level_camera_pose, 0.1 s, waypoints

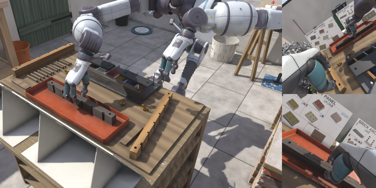R -247 689 881, 0 100 -1, -58 -1 -81, 22, tips 22 37 153, 30 79 154, 6 80 154. L 150 579 930, 0 100 0, 58 0 82, 49, tips 21 -23 153, 30 -93 155, 6 -92 154. Base. Camera 1571, 3 60 80, 100 -4 0
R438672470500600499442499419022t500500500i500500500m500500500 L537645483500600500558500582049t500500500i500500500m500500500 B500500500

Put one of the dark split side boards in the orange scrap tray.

R438672470499600500443499418008t502514495i499491497m500494498 Lt500500501i501499500
